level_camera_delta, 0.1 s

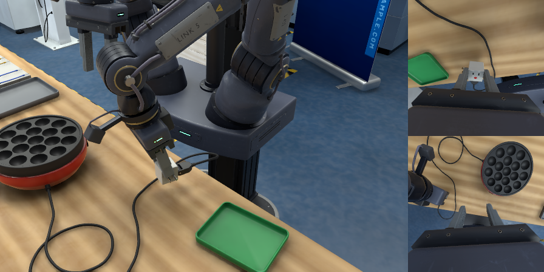R -200 321 683, -6 99 -16, -87 3 49, 48. L -77 476 578, 23 97 12, -49 0 87, 34. Camera 552, 0 58 82, 100 -1 0

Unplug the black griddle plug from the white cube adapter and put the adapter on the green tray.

R538515490493492503501 L506489489500481500491
